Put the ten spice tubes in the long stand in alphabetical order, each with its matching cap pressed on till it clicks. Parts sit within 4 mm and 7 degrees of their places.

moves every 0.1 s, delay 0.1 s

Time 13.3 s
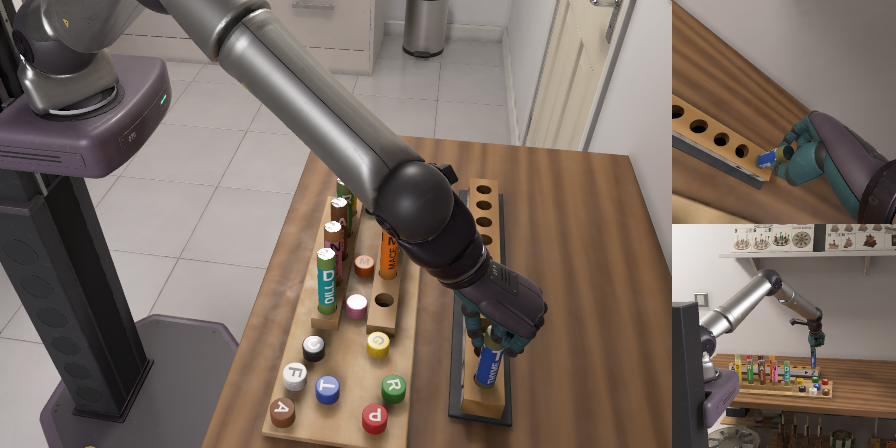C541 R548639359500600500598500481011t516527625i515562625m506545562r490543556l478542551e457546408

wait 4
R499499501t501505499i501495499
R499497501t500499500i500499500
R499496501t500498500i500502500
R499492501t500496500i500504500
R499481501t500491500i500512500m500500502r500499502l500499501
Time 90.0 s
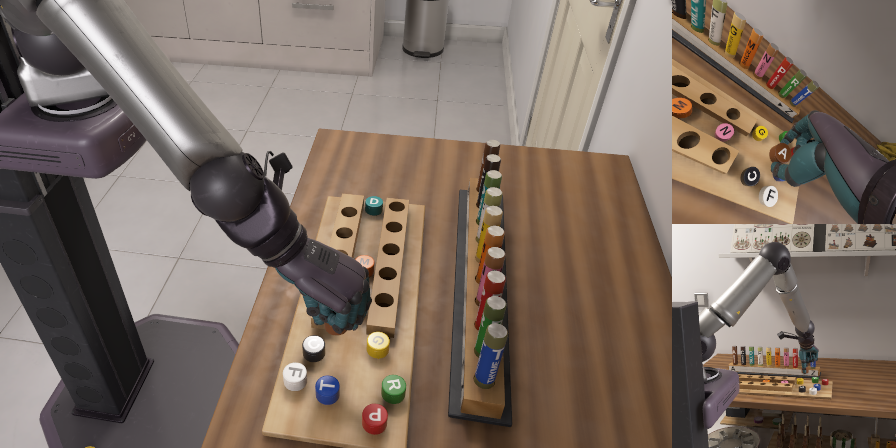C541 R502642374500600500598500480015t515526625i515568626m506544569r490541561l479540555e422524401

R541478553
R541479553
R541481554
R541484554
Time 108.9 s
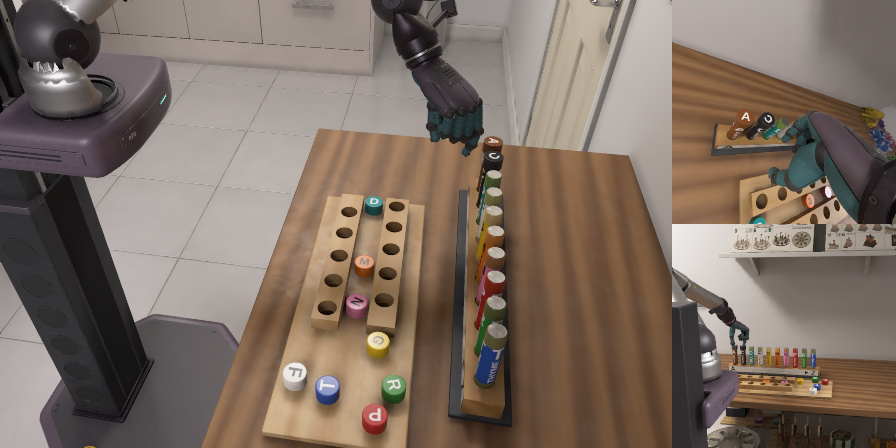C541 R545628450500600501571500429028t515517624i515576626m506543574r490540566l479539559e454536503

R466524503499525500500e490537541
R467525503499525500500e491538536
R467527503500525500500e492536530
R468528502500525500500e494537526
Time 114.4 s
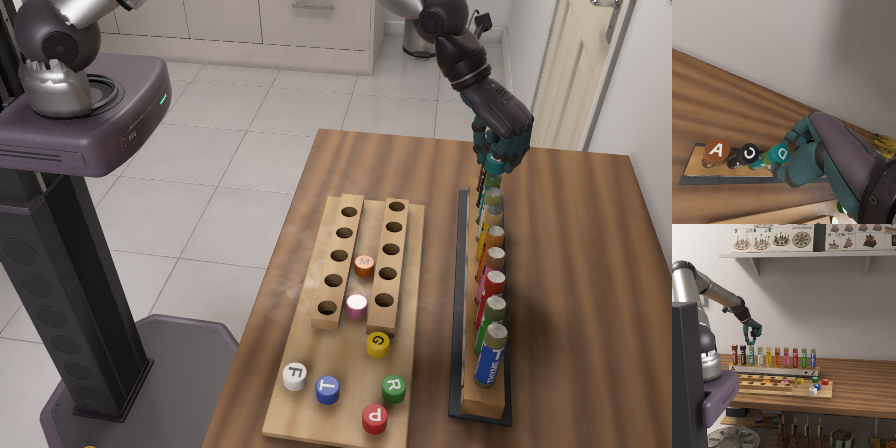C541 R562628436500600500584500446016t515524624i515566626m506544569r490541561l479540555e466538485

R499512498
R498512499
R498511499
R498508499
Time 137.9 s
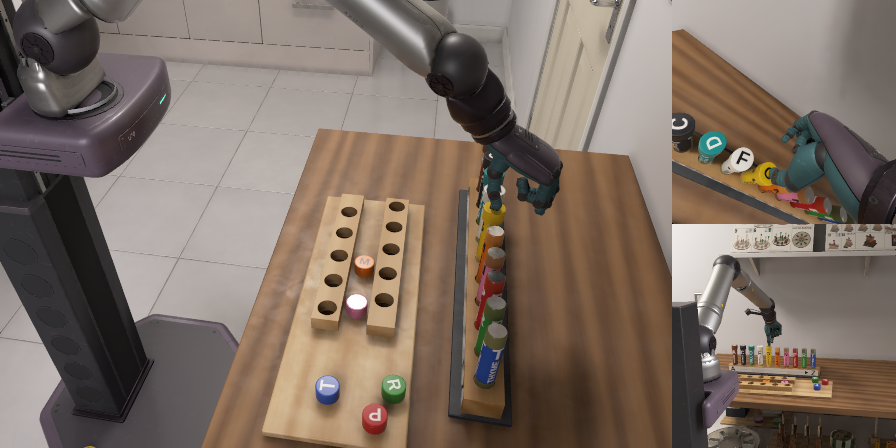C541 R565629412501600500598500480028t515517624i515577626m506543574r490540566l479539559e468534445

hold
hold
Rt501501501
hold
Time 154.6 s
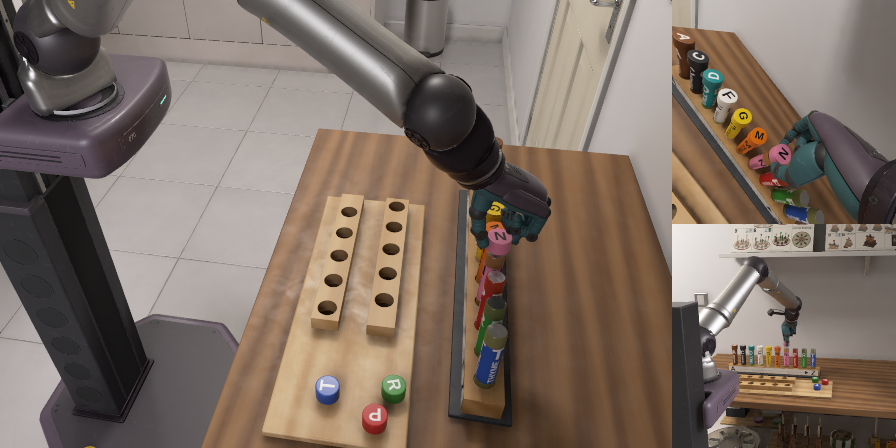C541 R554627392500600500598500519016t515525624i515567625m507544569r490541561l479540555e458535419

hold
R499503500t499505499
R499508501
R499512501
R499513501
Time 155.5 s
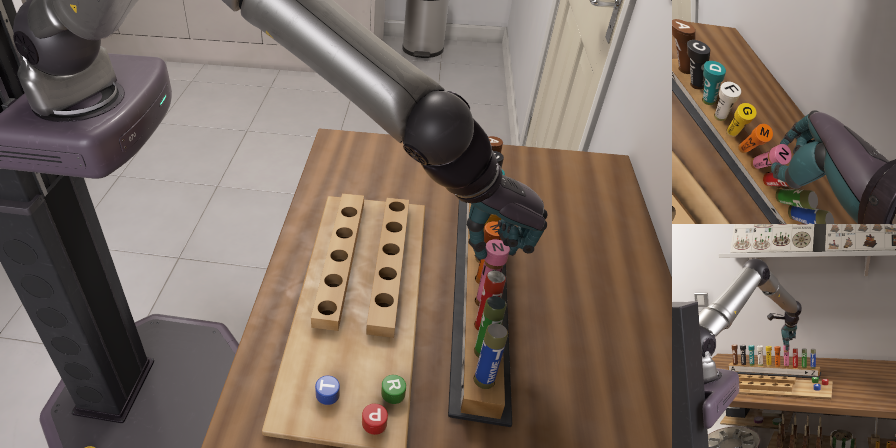C541 R554633392500600500598501519015t514525624i515567625m507544569r490541561l479540555e459537418

hold
hold
R499499501t500502500i500497500
R499498501t500499500i500499500
R499496501t500498500i500502500
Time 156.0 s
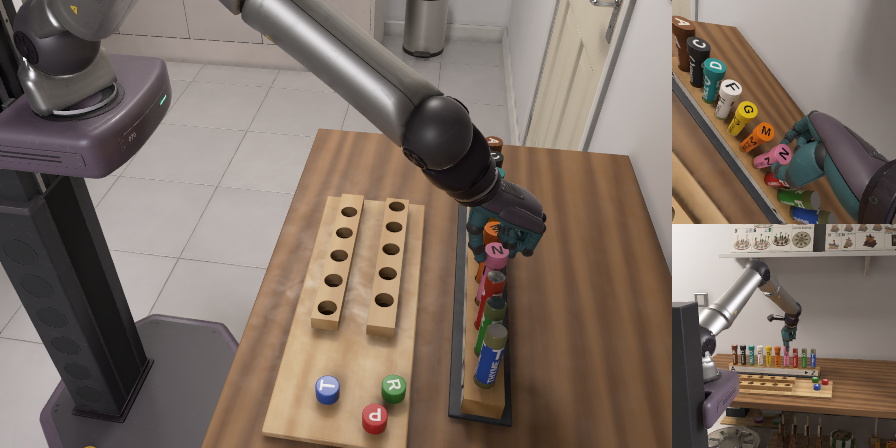C541 R554634392500600500598500519016t514524624i515567626m507544569r490541561l479540555e459538418

R499494500t500496500i500504500
R501487500t500493500i500509500m500500501r500500501l500500501
R505481500t501495500m500500502r500500502l500499502
R515482502r500499503l501498503
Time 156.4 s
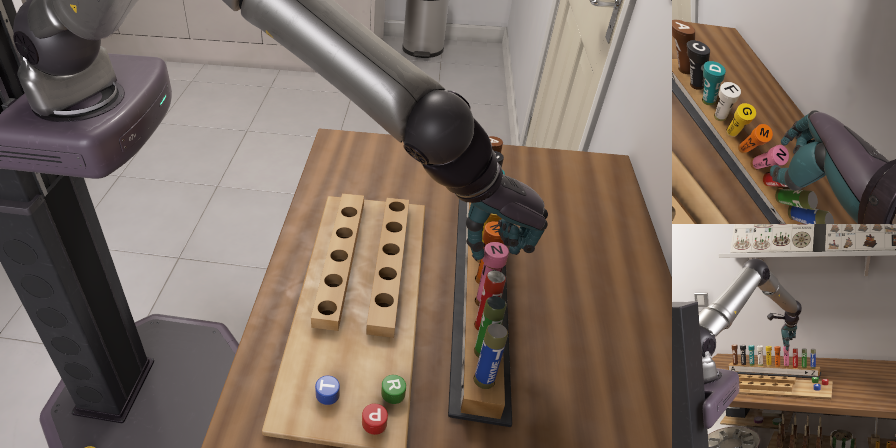C541 R555631392500600500598501519025t514519624i515573626m507544569r490541562l478540555e459537418

R522489503m500500504r500500502l501499503
R520497503r500500502l500500502
R512504502m500500503r500500502
R503509500l500500501
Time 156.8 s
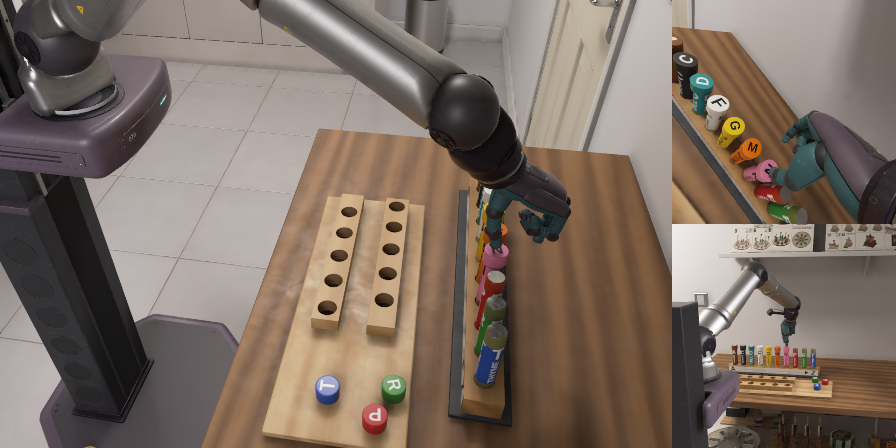C541 R561628393499600500598501519028t515517624i515577626m507543573r490540565l479539559e462540420

R499514500
R497517501
R497520501
R497521501501500500500
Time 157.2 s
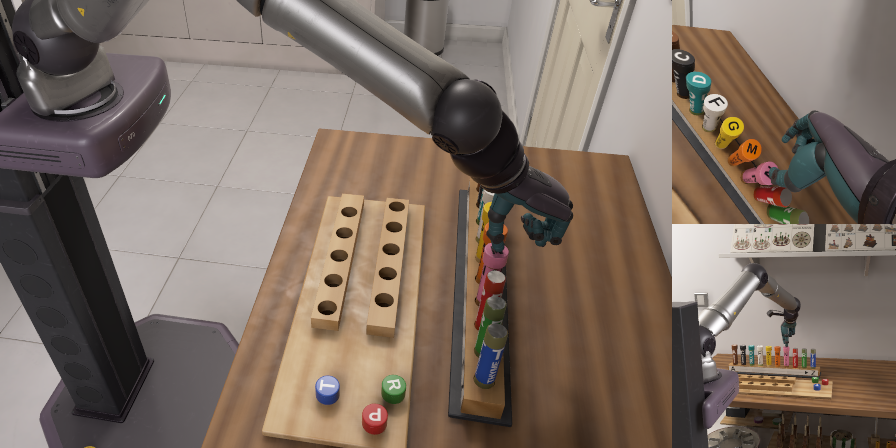C541 R562630393500600499598500519028t515517624i515577626m507543574r490540566l479539559e463541420

R497520501
hold
hold
R499506500
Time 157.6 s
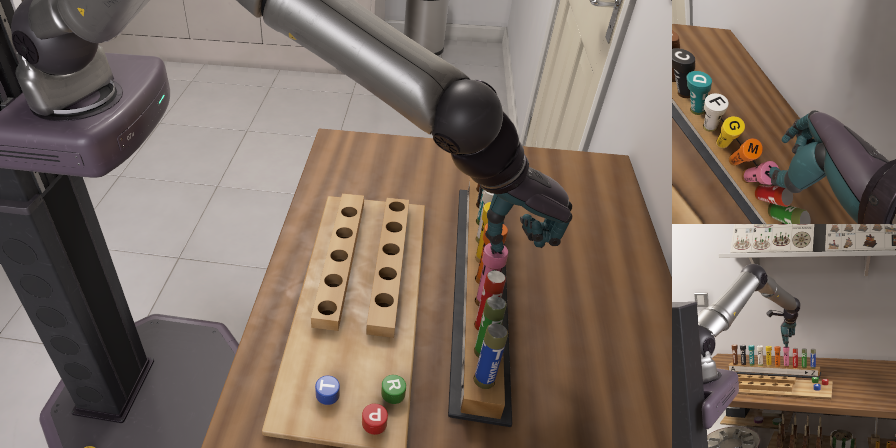C541 R561630393499600499598501518027t515517623i515577626m507543574r490540566l479539559e464542420

R499494499t500500502e497495501
R493486492501501498500
R483481484500503497500
R468480472500505498500
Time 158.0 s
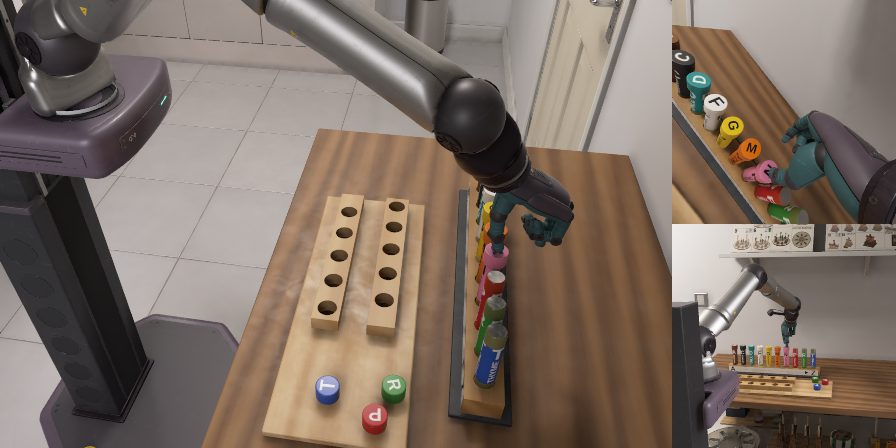C541 R561628392498600500598502518028t515517625i515577626m507543574r490540566l479539559e463541421

R458487464500507499500t500500499
R453496458500508500500
R452503457500509500500
R452511458500510500500
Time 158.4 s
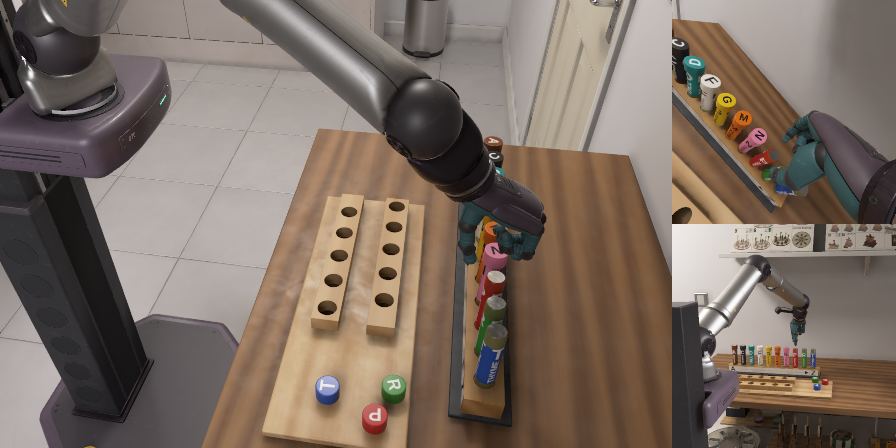C541 R548624380500600500599500510027t515518625i515577626m507543574r490540566l479539559e455534417

R453518459500511500500
R455527461500511500500
R457534463500511500500
R459538465500510500500
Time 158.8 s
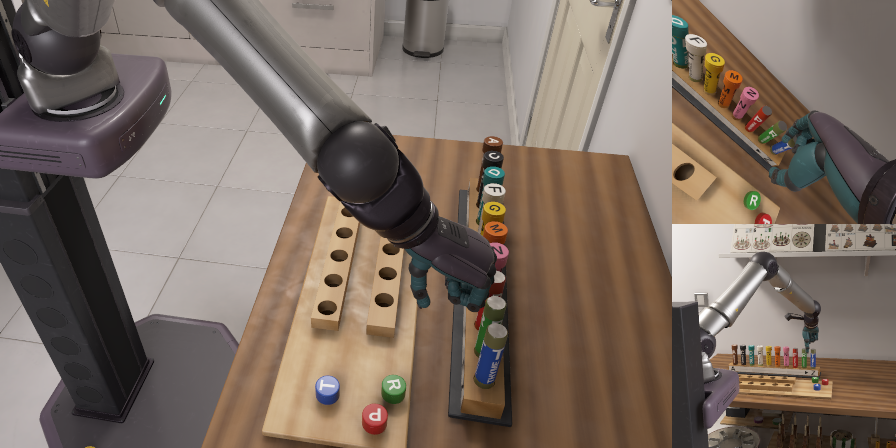C541 R533631366500600500600500498028t515517624i515577626m507543574r490540566l479539559e447531410

R461539466500510500500
R461540467500509500500
R463540469500509500500e487519474
R469536475500507500500e489519477
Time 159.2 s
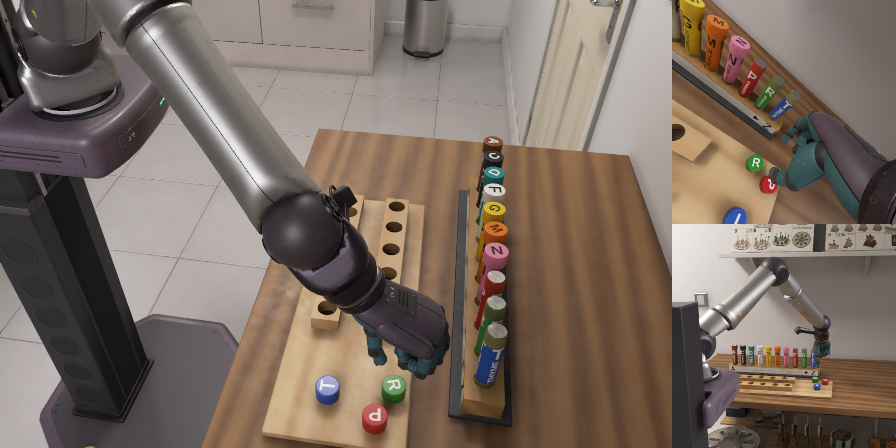C541 R520644354500600501599500487028t515517624i515577626m507543574r490540566l479539559e442536401

R477529481499505500500e492517482
R487518490e495512489
hold
hold
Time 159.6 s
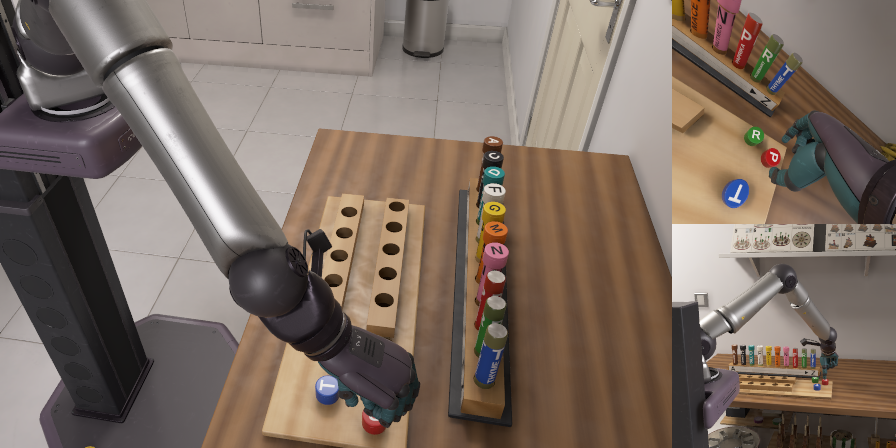C541 R513654348500600500598500481028t515517624i515577626m507543574r490540566l479539559e438542394

hold
R499512501t500505500i500494500
R499523502
R498525502t500505500i500493500
R499516502t500504500i500493500
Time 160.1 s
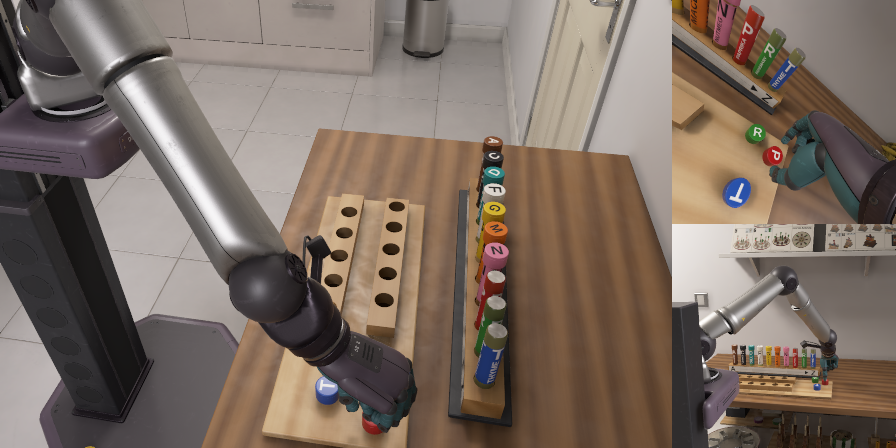C541 R512657348500600500598500481022t515521624i515573626m507543574r490540566l479539559e438544393

Rt500504500i500493500
Rt500504500i500493500
Rt500502499i500496499
Rt501504499i501495498m500500498r500501498l500500498
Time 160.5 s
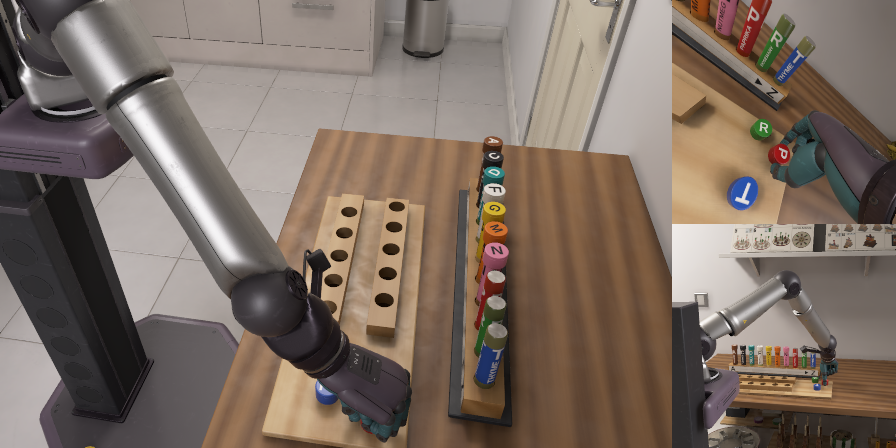C541 R512661348500600500598500481016t515523625i515566626m507543574r490540566l479539559e438547391

Rm500500497r500500497
Rt501507499i501494499m500500497l500500497
Rt500507499m500500497r500500497
hold
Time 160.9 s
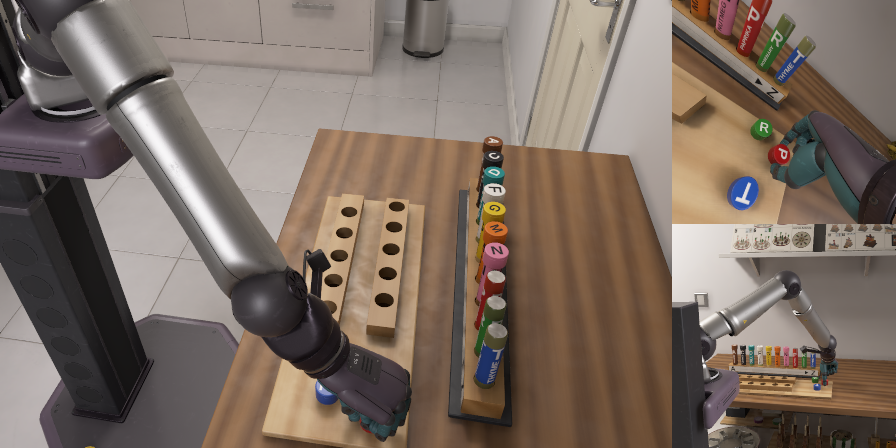C541 R512662348500600500598500481016t515523624i515566626m507544571r491540563l479539557e438547391

R499493501t500506499m500500498l500501499
R499482501
R503469503
R509460507
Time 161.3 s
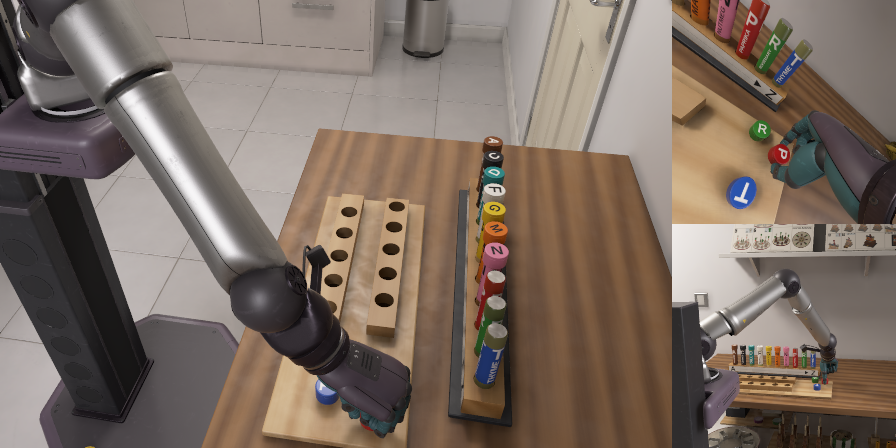C541 R512659348500600500598500481016t515524624i515566626m507544569r491540561l478540555e438546392

R518455513
R525452519
R530451523
R533451525
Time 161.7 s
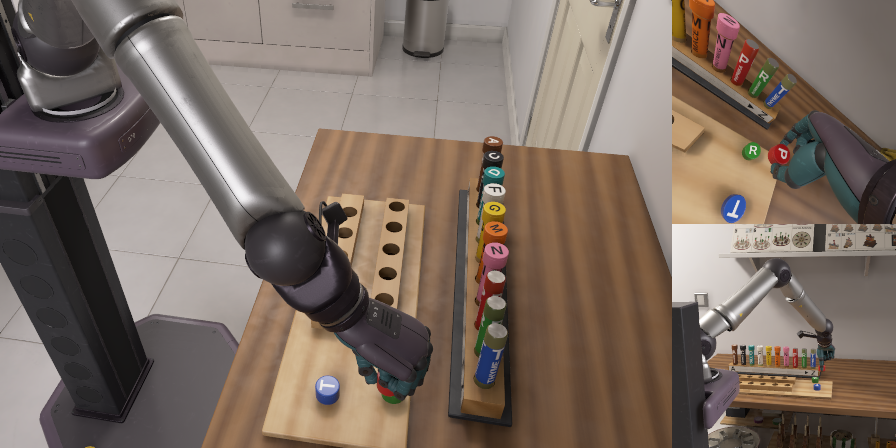C541 R518644352500600500598500481016t515524624i515566626m507544569r491540561l478540555e440537399

R535453527
R537456529
R539463533
R542472537
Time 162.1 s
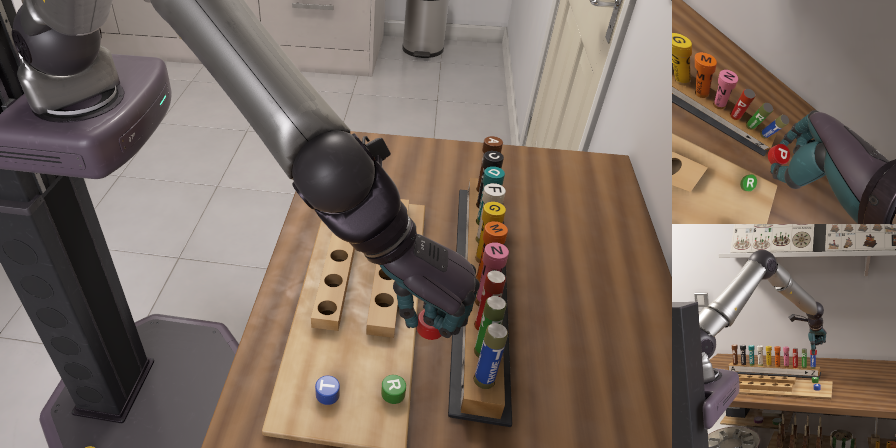C541 R530629361500600500598500481016t515524624i515566626m507544569r491540561l478540555e446530411

R544483540
R544494542e528507529
R539504538e527510524
R530511531e523512517
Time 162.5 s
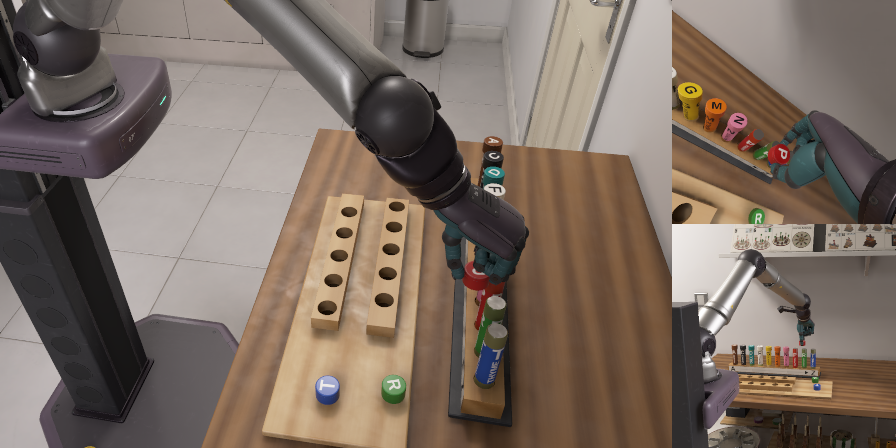C541 R545624374500600500598500481016t515524624i515566626m507544569r491540561l478540555e454529421

R519512520e515510509
R508508510500500499500e508507504
hold
hold
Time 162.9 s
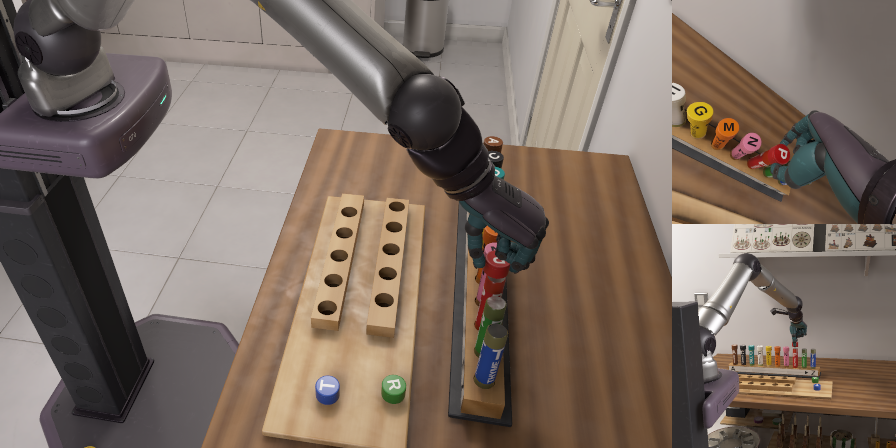C541 R552627381500600500598500481016t515524624i515566626m507544569r491540561l478540555e460532426

R499499500
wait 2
R500500499
R501500498
R501504498
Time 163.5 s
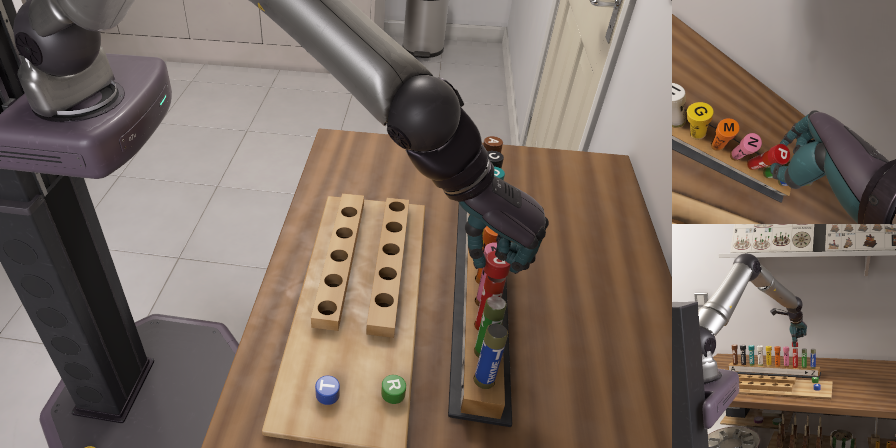C541 R552627381500600500598500481016t515524624i515566626m507544569r491540561l478540555e460533426

R500508499
R499512500
R499512501
R499512501
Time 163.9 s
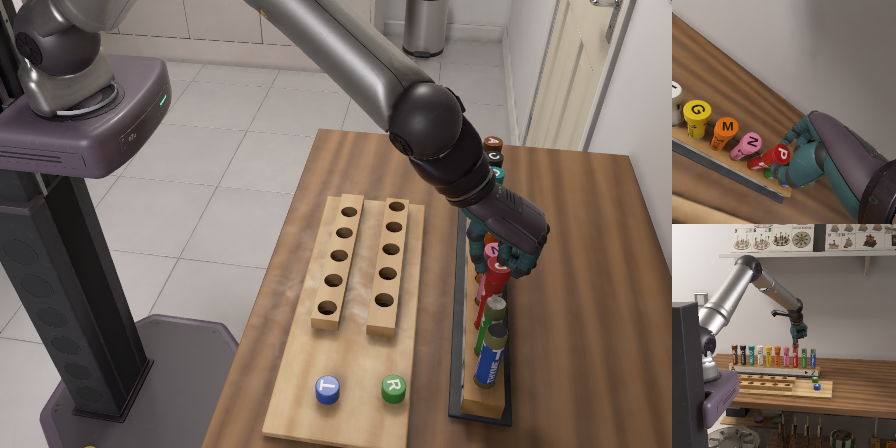C541 R553630380500600500598500481016t515524624i515566626m507544569r491540561l478540555e460534425

R499511501
R499508500
hold
hold
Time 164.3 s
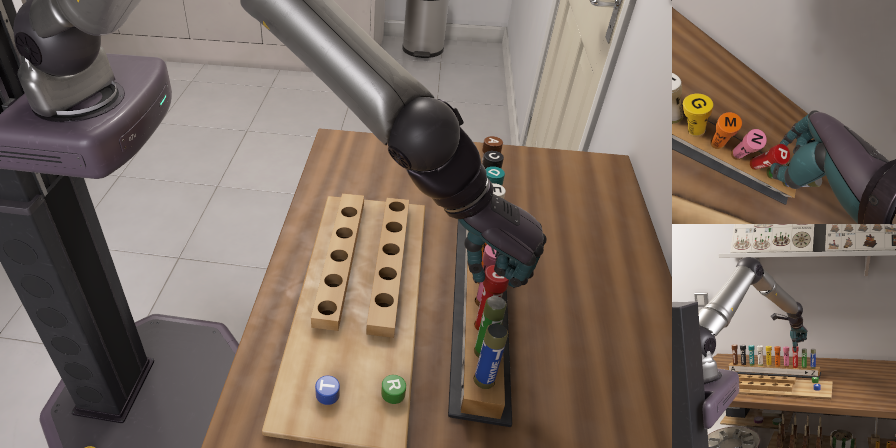C541 R553634380500600500598500481016t515524624i515566626m507544569r491540561l478540555e461536424

hold
R499499500t501503500i500497500
R499498500t501500500i500499500
R499496500t500498500i500502500
R499494501t500496500i500504500
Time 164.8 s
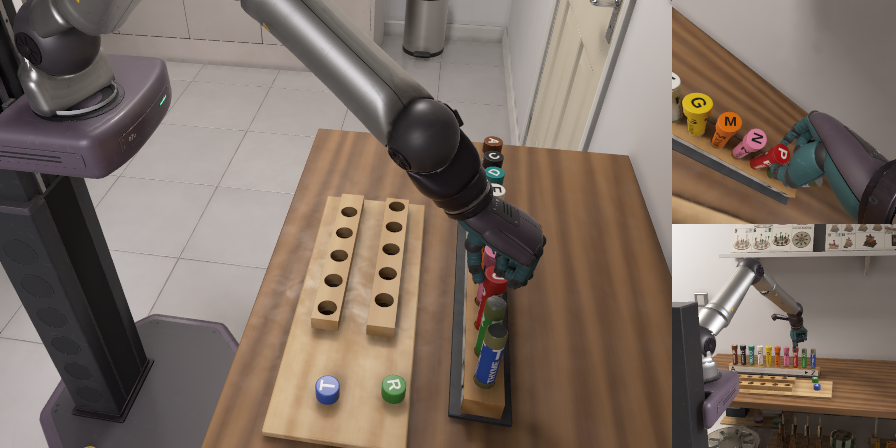C541 R553634380500600500598500481017t515523625i515566626m507544569r491540561l478540555e461536424

R501487500t499491500i500512499m500500501r500500501l500500501
R504481499t500493500i500510499m500500502r500500502l500500502
R513482497t500498500i500506500m500499503l501499503
R521488495i500501500m499500504r500500502
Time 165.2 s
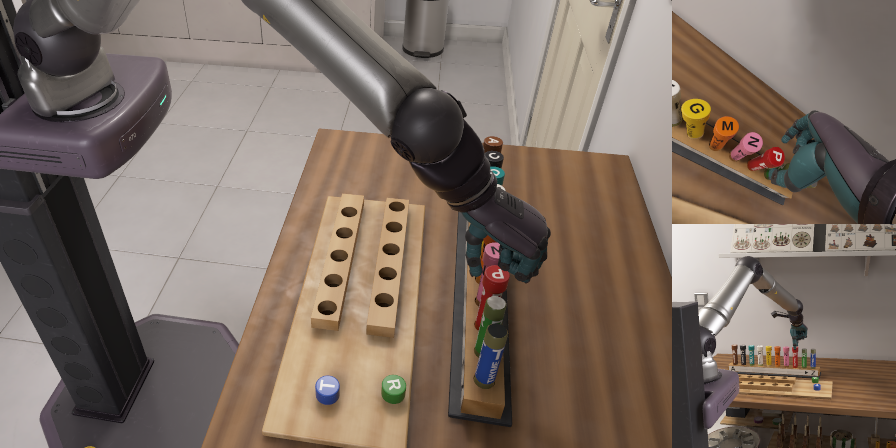C541 R553630380500600500598500481030t515515625i515577625m507543570r491540563l478540557e461535425

R519497496i500499500r500500502
R512504498t500501500l500500501
R503510500m500500501r499500502l500500501
R498514501
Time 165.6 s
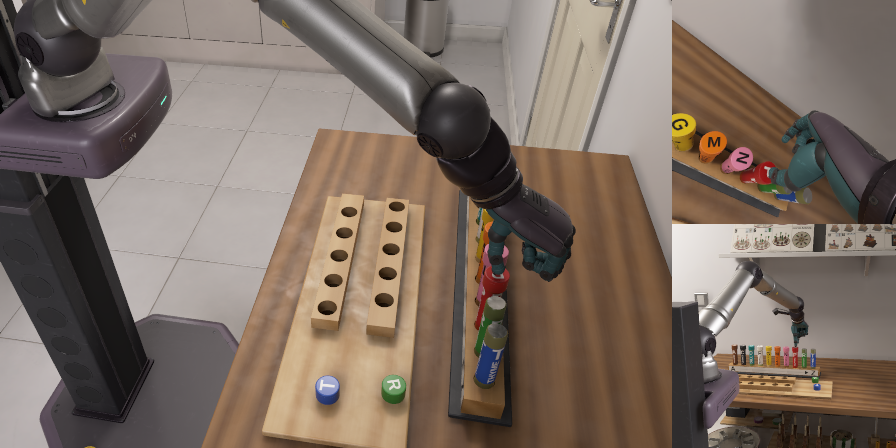C541 R559629379500600500598500481028t515517625i515576625m506543573r491540565l479539559e464539425

R497517501r500500501
R496521501
R497521501
Rt500501500
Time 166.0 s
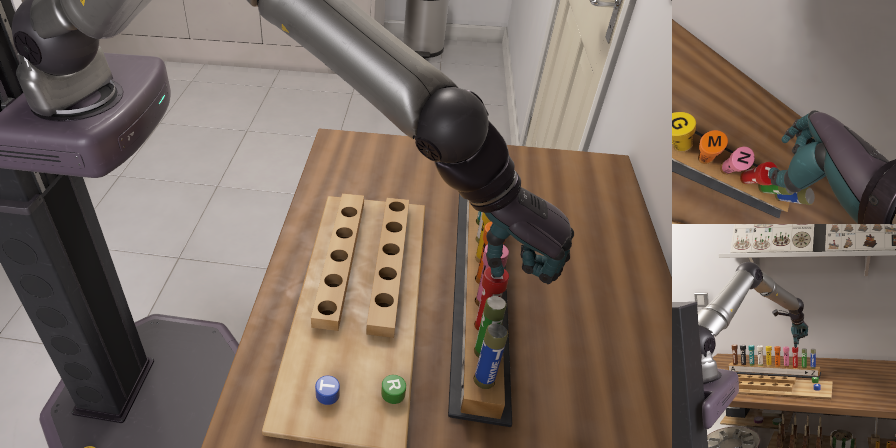C541 R559630379500600500598500481028t515517624i515576625m506543574r490540566l479539559e465540425

R497521501501500500500
Rt500501501
hold
hold
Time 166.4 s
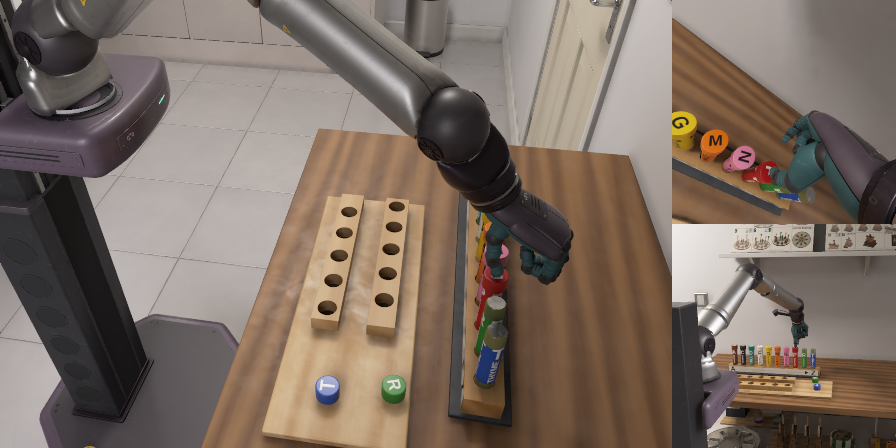C541 R559630379499600501598501480027t515518623i515576625m506543574r490540566l479539559e466541425

R499506501t500500502
R498493499
R489483494
R475476488
R456478481
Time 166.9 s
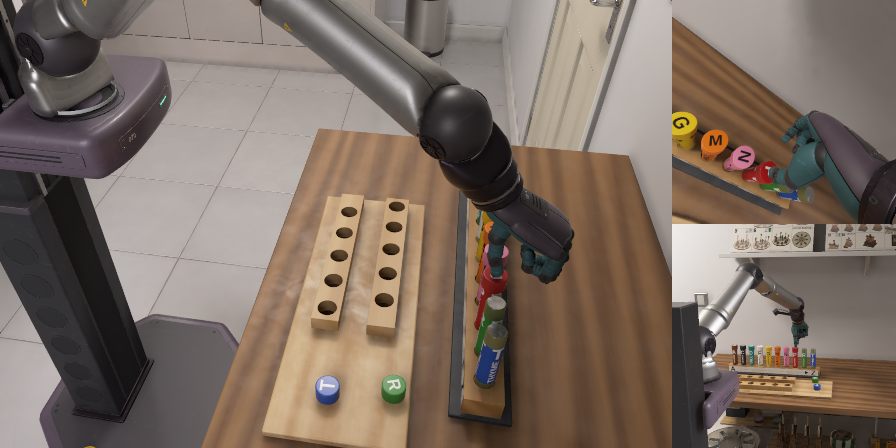C541 R559629379498600501598502481027t515518625i515576625m506543574r490540566l479539559e464540425

R443489476t500500499
R440510474
R444526474e473492474
R451539476
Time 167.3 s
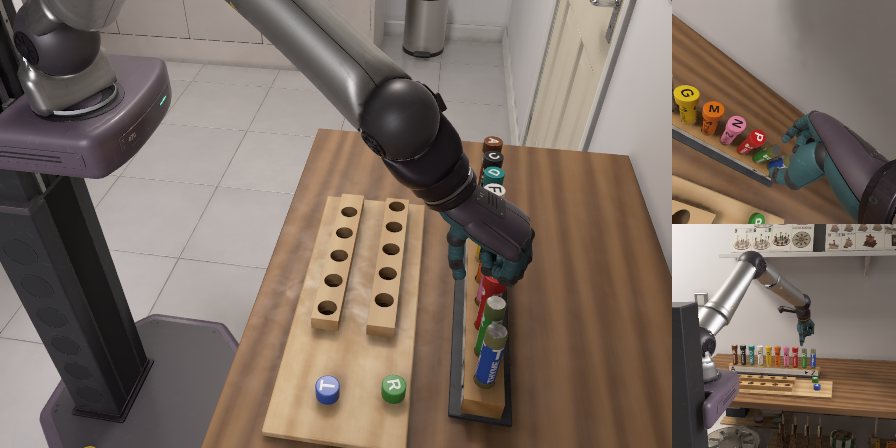C541 R543624371500600500598500481027t515518625i515576625m506543574r490540566l479539559e453530420

R458545479
R462551481
R464553482
R470549485
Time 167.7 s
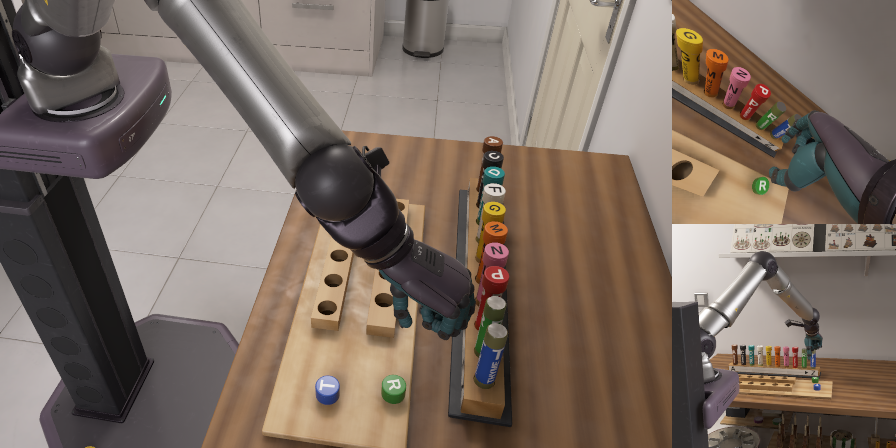C541 R528639363500600501598500481027t515518624i515576625m506543574r490540566l479539559e446532409

R477540489
R487525494
hold
hold
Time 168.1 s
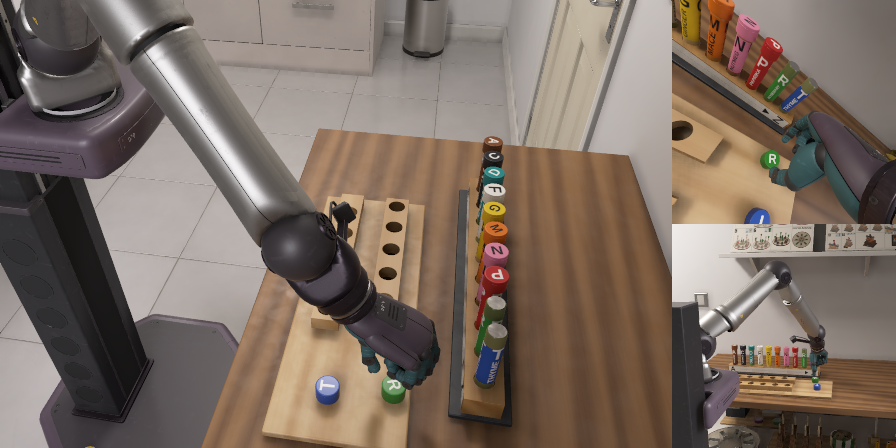C541 R519653359500600501598500481027t515518624i515576625m506543574r490540566l479539559e442539398

hold
hold
R499512501t500505500i500495500
R499523501
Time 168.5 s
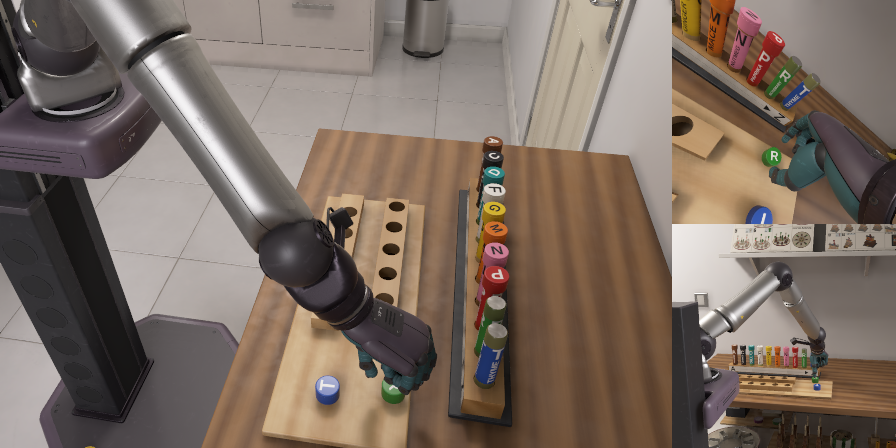C541 R519654359500600501598500481027t515518624i515576625m506543574r490540566l479539559e441540398

R499525501i500495500
R499515500t500504500i500495500
R499506501t500504500i500495500
R499501501t500504500i500495500
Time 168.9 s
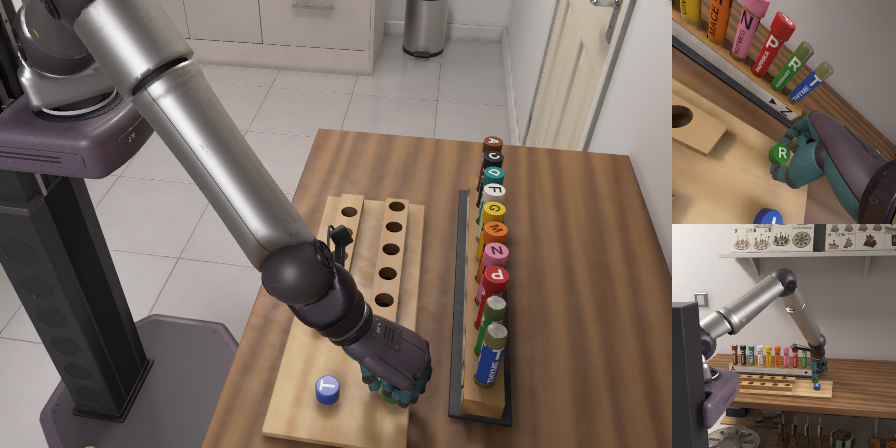C541 R519661358500600501598500481018t515523624i515570626m506543574r490540566l479539559e442545394

Rt500504500i500497500
Rt500503499i500496499
Rt500504499i500495499m500500498r500500498l500500498
Rt500505499i500493499m500500497r500500497
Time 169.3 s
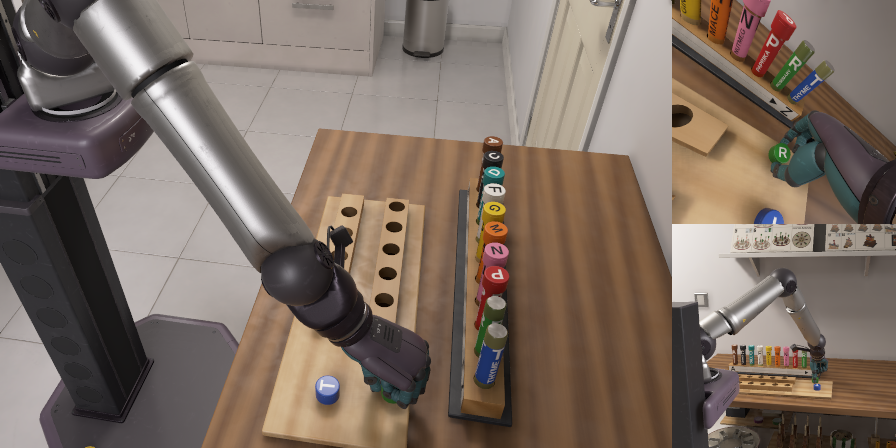C541 R519662359500600501598500481016t515525624i515568626m506543574r490540566l479539559e442545394

Rm500500497l501500497
Rm500500497r500500497
R499493501
R499482501m500501498r499501498l500501499
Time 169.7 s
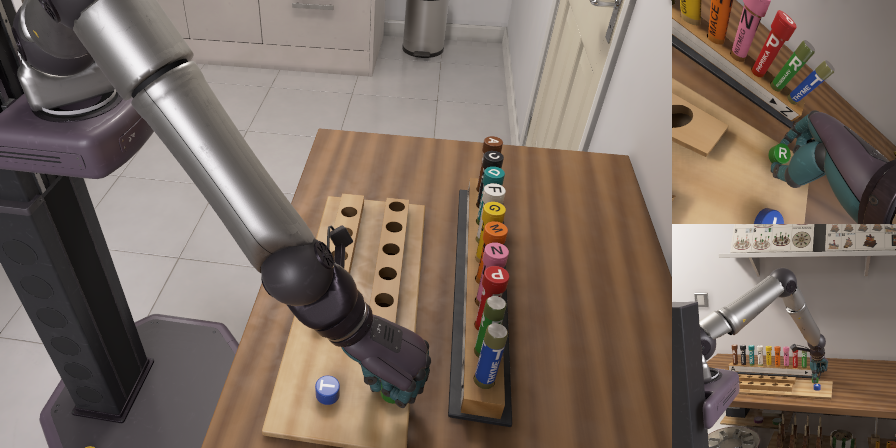C541 R519662359500600501598500481015t515525624i515567626m506543570r490540562l479539556e442545394

R503467502
R509453503
R518444506
R525441508
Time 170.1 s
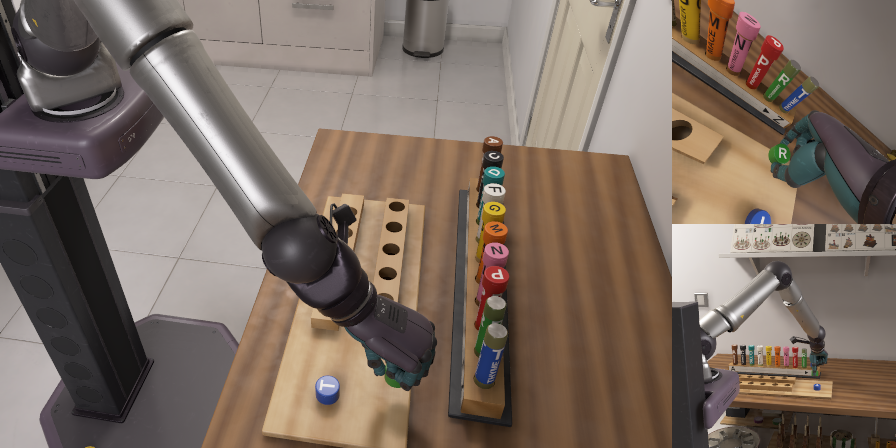C541 R521651359500600501598500481016t515525625i515567626m506544569r490541561l479540556e442539398

R531441511
R536443513
R543449516e526492536
R551461520499500500500
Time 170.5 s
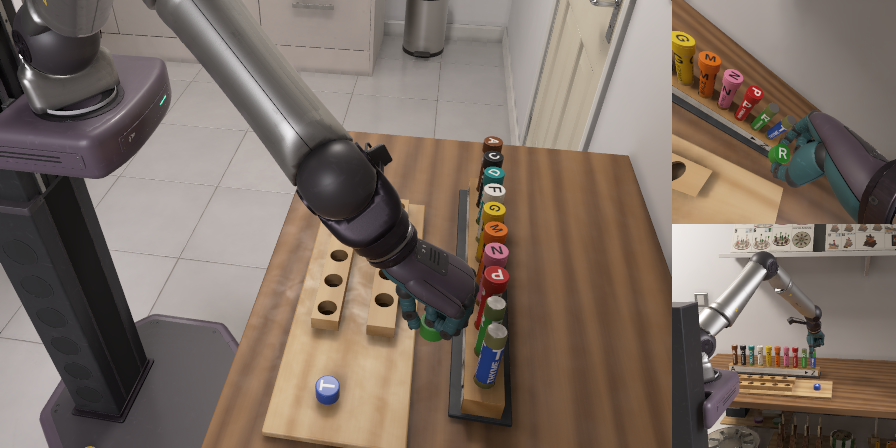C541 R531632362500600501598500481016t515525625i515567626m506544569r490541561l479540556e447531410

R551480521
R543500519
R527510513
R513509507500500500500
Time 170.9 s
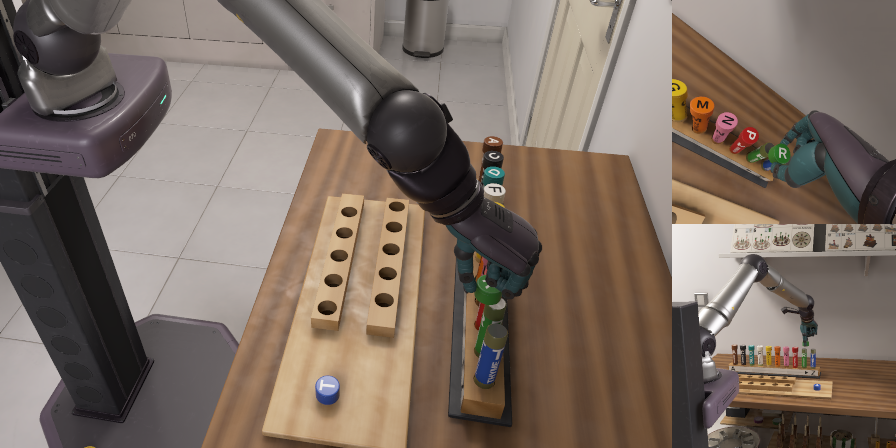C541 R548626369500600500598500481016t515525625i515567626m506544569r490541561l479540556e457533419

hold
hold
hold
R500504500
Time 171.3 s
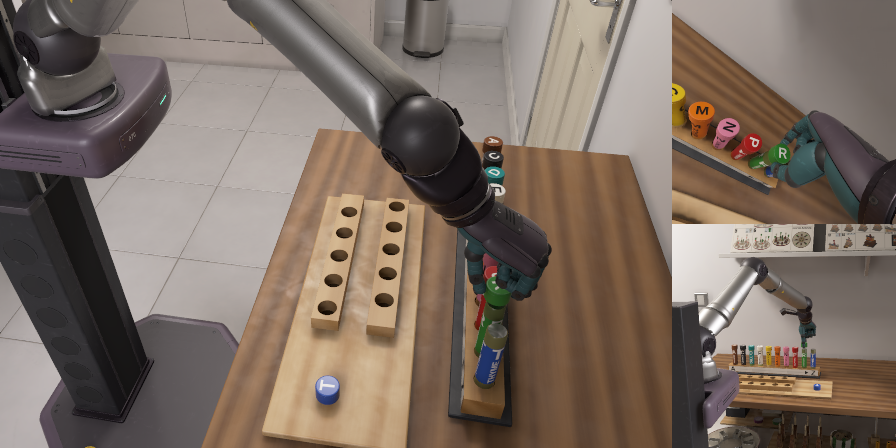C541 R550627370500600500598500481016t515525625i515567626m506544569r490541561l479540556e459536420

R500507500
R500511499
R499511500
R499512500
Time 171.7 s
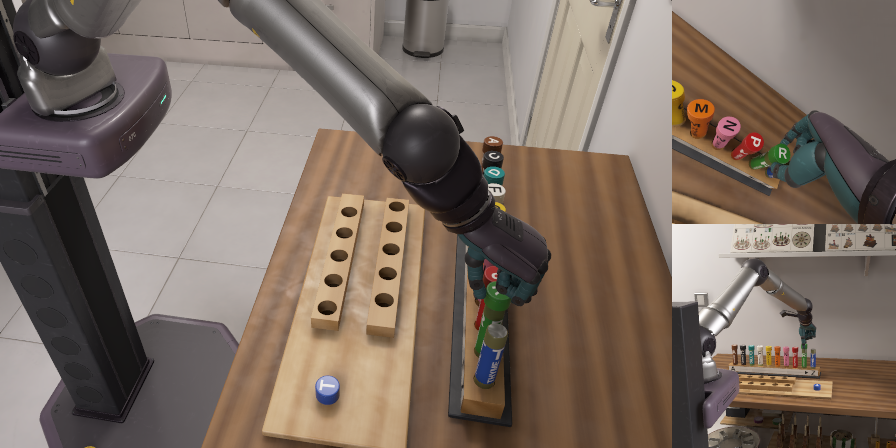C541 R550630370500600500598500481016t515525625i515567626m506544569r490541561l479540556e460537419

R499511501
R499508500
hold
hold
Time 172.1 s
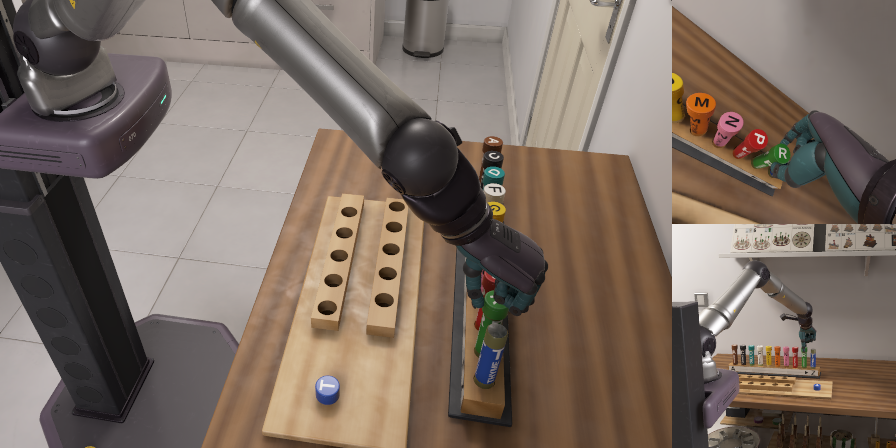C541 R550634370500600500598500481016t515525625i515567626m506544569r490541561l479540556e460539418

hold
R499499501t499504499i501496499
R499497501t500501500i500499500
R499496501t500499500i500501500
R499493501t501497500i500503500
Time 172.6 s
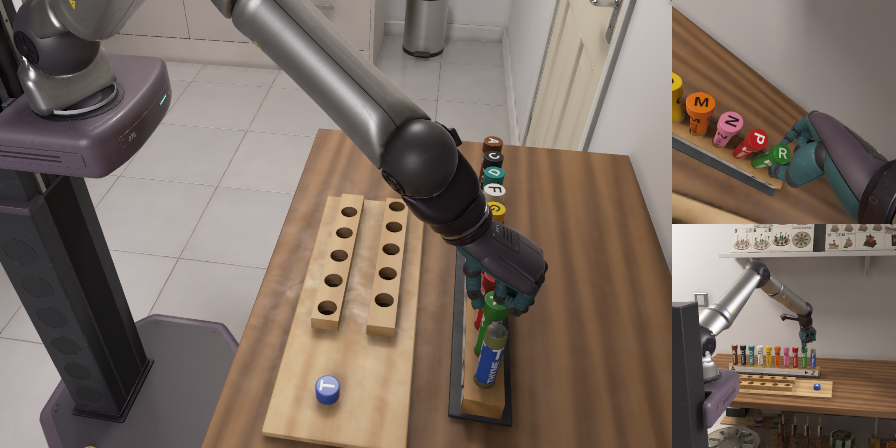C541 R550634370500600500598500481017t515524625i515567626m506544569r490541561l479540556e460539418

R501488500t500495500i500505500
R505482499t500492500i500509500m500500502r500500502l500500502
R514484496t500495500i500507500m500499503l500499502
R522489494t500498500m500499504l500499503
